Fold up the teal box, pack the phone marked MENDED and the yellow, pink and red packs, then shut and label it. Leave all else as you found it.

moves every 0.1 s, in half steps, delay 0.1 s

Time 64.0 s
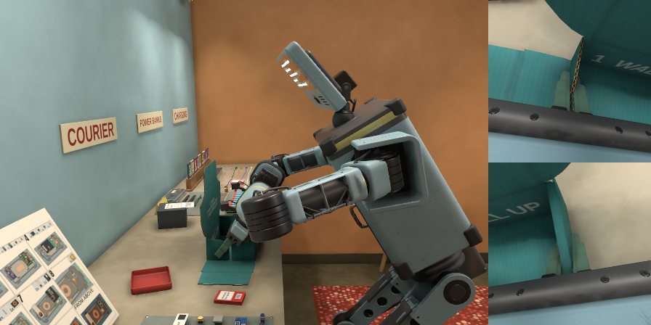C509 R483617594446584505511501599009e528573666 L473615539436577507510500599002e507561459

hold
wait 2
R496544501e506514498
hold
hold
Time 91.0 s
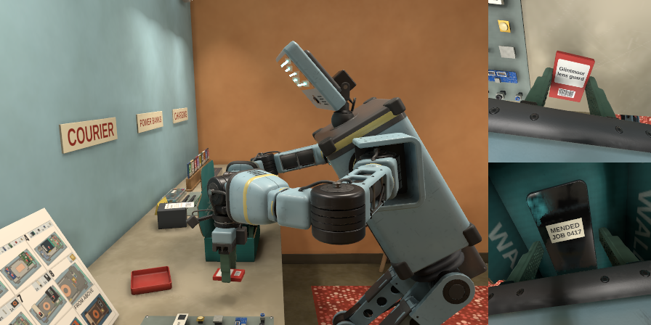C509 R487620565499600500401499510084e514565638 L484605480500600499521501598049e538550424

R502466499 L502492530500498500500e482492510
R501436502 L503486557
R502414506501504502497 L504482580500496500500
R506404520505512504500 L506478600500494500500
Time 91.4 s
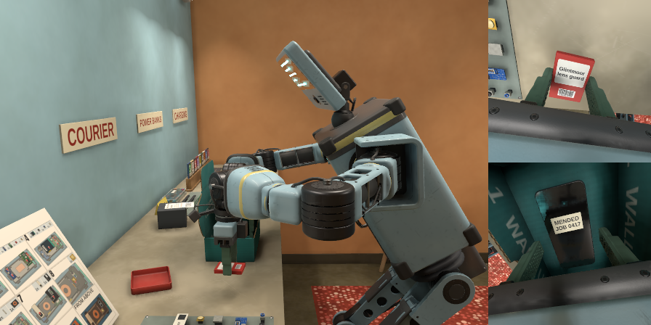C509 R487608566499600500401499511081e513559638 L485603491499600499519501598049e531549429

R512406535509520506497e498432521 L508474609500492500500
R518422561512532511500e505416543 L507472615500492500500e427486570
R521438580516542516497e514408556 L507474615500494500500e430484578
R525450592520550518500e524408559 L507476615500494500500e433488586
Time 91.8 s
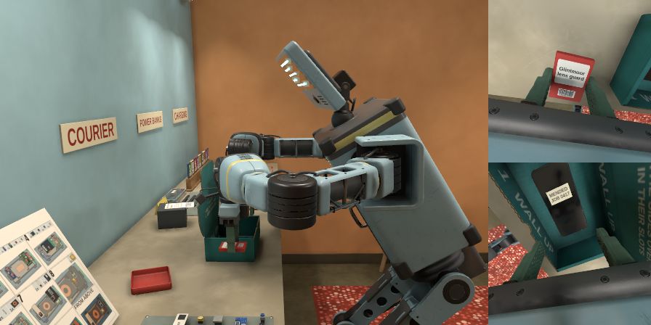C509 R491591577491599510406489532075e514543646 L487597515499600499514501599049e515546444

R528454597521554520497e533406550 L507482615e440492588
R528458600521554520500e539408549 L502490615503496501500e445492596
R528458600521554520497e544408542 L501496614
R528456600521556520500e548410535 L499510603
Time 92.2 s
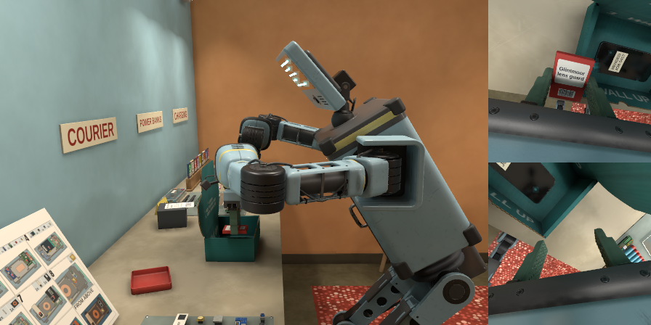C509 R496581599485594530429469562069e522523657 L488594540499600499511501599049e503545464

R528456600523556518497e549424532 L499526586500500500500
R528456597521554517500e546448534 L498546560
R528456597520554518497e542468536 L499562537
R527456598521554520500e542476539 L499570516
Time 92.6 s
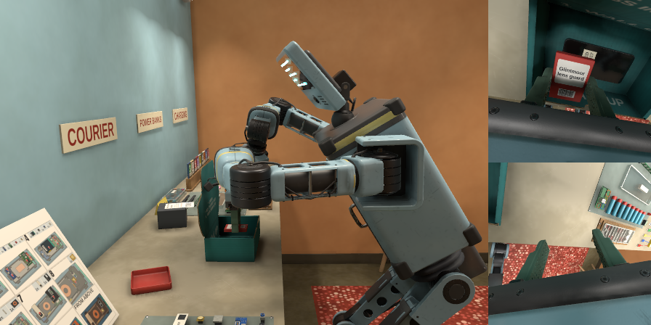C509 R502572620488586550464450579063e532510665 L487603554500600499511501599049e499549478

R527458595523554518497e541482538 L499572503
R526462587520548518500e538488534 L499558498
R521468576517542515497e537484528 L499544498
R515476557512532511500e530480516 L498526501
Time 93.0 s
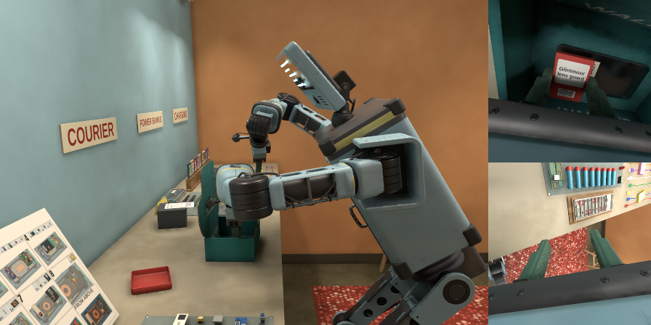C509 R508564639498577564500436577057e541507673 L487616555499600500511501599049e499556478

R510484535509520506497e522480507 L500518500500500500514
R504492517505510504500
R501498504501504502497
hold
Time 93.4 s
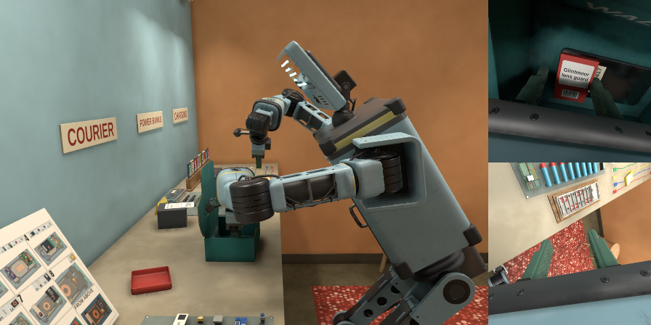C509 R509561644501574567510433574051e544504674 L487617554499600500511500599063e499556478

R498500501500500500497
hold
R498500501500500500497
hold
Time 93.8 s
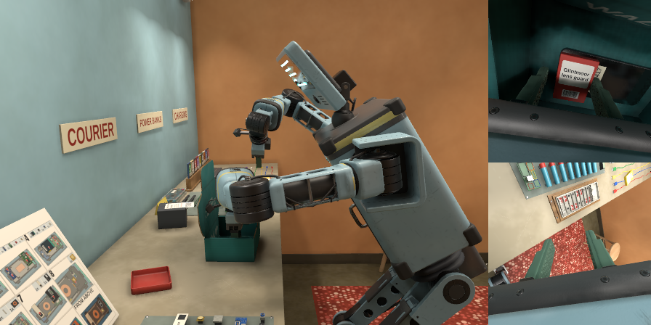C509 R509561644501574567510433574045e544504674 L487617554499600500511500599063e499557478

R499500498500500500497
hold
R498500501500500500497
hold
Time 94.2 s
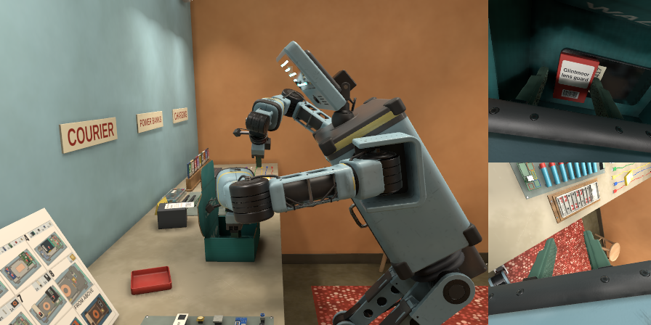C509 R509561644501574567510433574039e544504674 L487617554500600500511500599063e499557478

R498502501500500500497
R500502500
R500500500500500500497
hold
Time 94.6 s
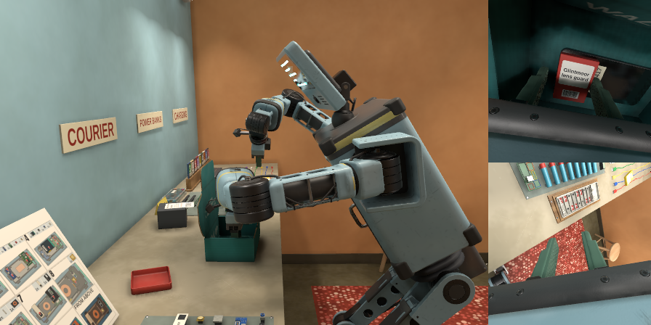C509 R509561644501574567510433574033e544504674 L487617554500600500511500599063e499557478

R500500500500500500497
hold
R498500501499500498497
hold
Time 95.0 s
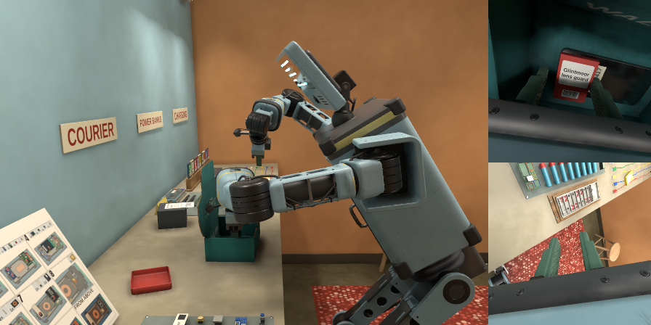C509 R509561644502574567510433574027e544504674 L487617554500600500511500599063e499557478

R498502501500500500497
R500502500
R500500500500500500497
hold
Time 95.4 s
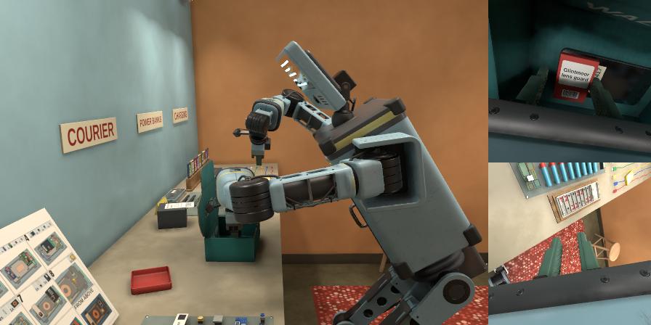C509 R509561644502574567510433574021e544505674 L487617554500600500511500599063e499557478

R498500501500500500497
hold
R500502500500500500497
hold
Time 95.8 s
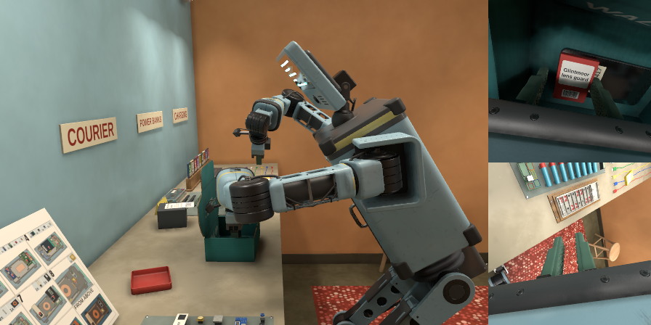C509 R509561644502574567510433574015e544505674 L487617554500600500511500599063e499557478

R500500500500500500497
hold
R498500501500500500497
hold
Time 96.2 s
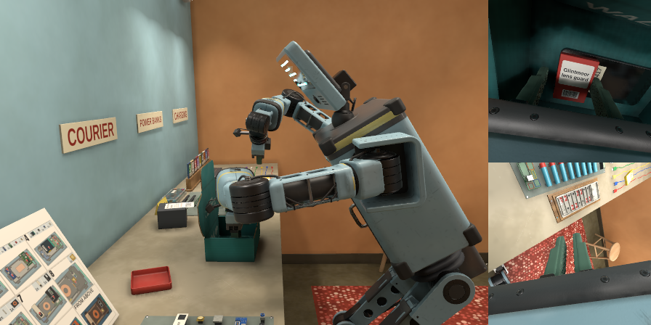C509 R509561644502574567510433574008e544505674 L487617554500600500511500599063e499557478

R498500501500500500497
hold
R499500498500498500506 L500504500
R499504496498492497500 L501492502
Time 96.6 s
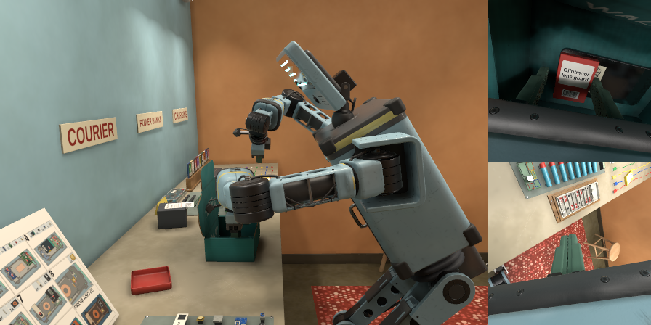C509 R509561644501574567510433574001e544504674 L487617554500600500511500599063e499557478

R497506492498484494509 L501474502
R497512485495474489500 L500444500
R496516476491462487510 L502418496498500501504
R494518470487452482500 L506408481500496500500
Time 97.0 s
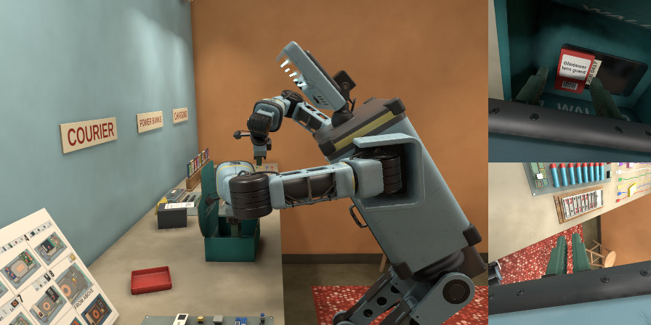C509 R508564640494577563491436577019e543506675 L487607554499600499511501599064e499551478

R494522467488446479509e501508509 L513410462500492500510
R493524466487442477500e501510509 L518424434500488500500
R493522466485442479509e504514512 L524440415500486500506
R493522466485442479500 L524454408499484498500
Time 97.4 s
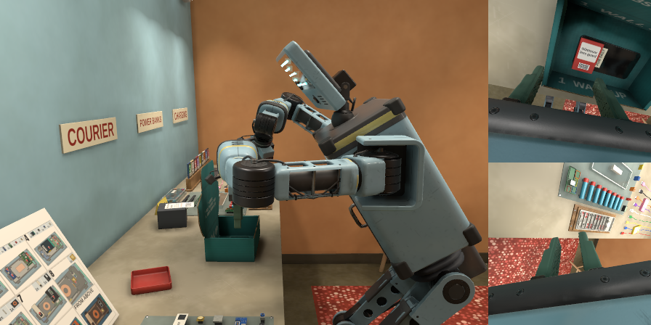C509 R507568633484585551450449570037e543508677 L491590542499600500503500600080e503543465

R495524465488442479509 L523462414499484498500e539480419
R493524466486442480500 L519474433499488498500e535484434
R493524466485444479509 L514484456500492500500
R493522466487442477500 L505492479
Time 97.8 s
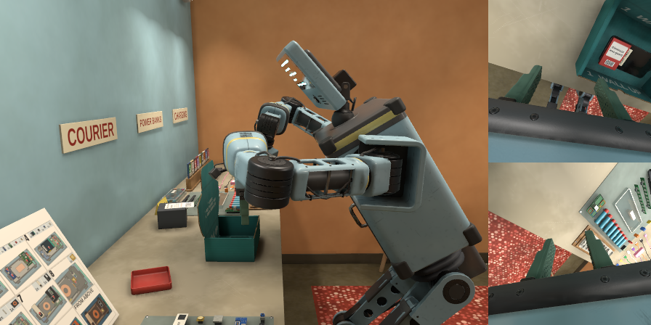C509 R506573626479592534418465546055e543513679 L495584527499600500494500600080e510540452

R492522467487442477509 L501498494499498498503
R492522467485442479500 L500500500
R493524466485442479509e492524503
R495524465486442480500e491520501
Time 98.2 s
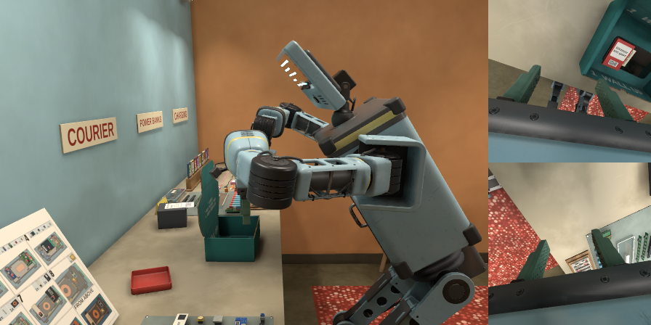C509 R504578618485598516402483509073e542519681 L495584526499600499493501600083e510540451

R493522466486444480507e488518496
R493520469488448479500
R493518473490454482500
R495514479492466488500
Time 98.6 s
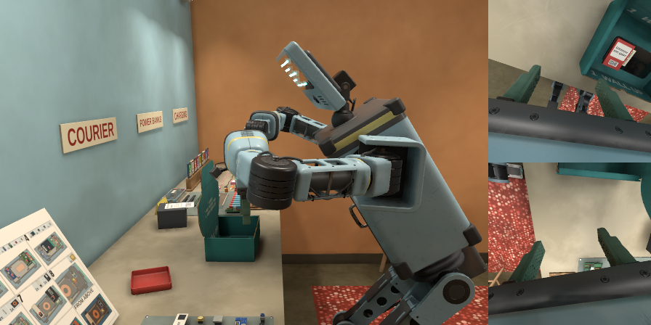C509 R503583612496600503404497471080e538523680 L495584526499600499493501600083e510540452

R498508487494476492500
R500504493497488495500
R501502497499496498503
R500500500
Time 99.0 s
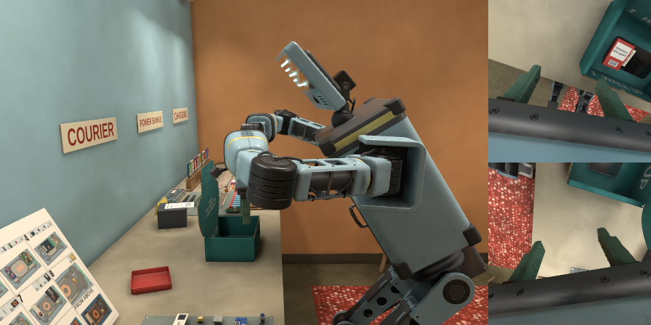C509 R503584610500600500408500461083e537525679 L495584526499600499493501600083e510540452

hold
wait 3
B500499500
B501497500
B501495499
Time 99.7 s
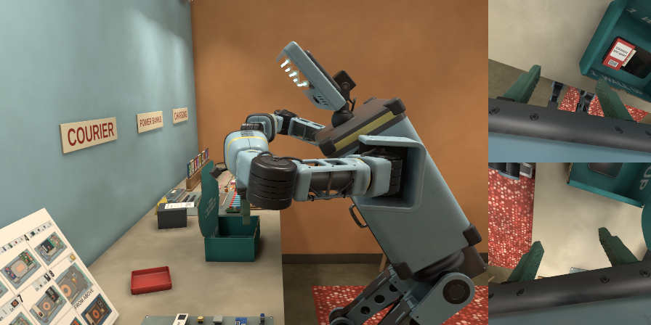C509 R503584610500600500408500461083e537525679 L495584526499600499493501600083e510540452

B501493499
B501492499
B502490499
B502488498
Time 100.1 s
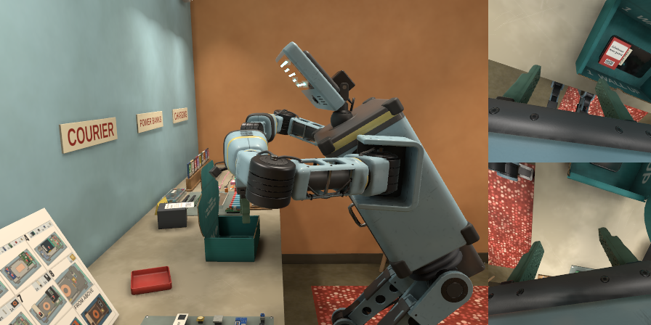C509 R503584613500600500408500461083e537525683 L495584530499600499493501600083e509540456

B502487498
B502485498
B503483498
B503482498
